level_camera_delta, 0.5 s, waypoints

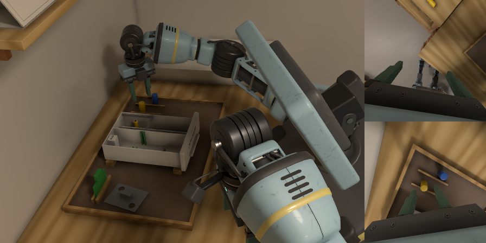R -199 820 1267, 1 100 0, 89 -1 46, 43. L 57 621 511, 0 100 0, -23 0 97, 110. Base. Camera 903, -4 60 80, 100 7 0

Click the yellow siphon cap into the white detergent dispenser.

R497508502501502500500 L500500500 B500500500
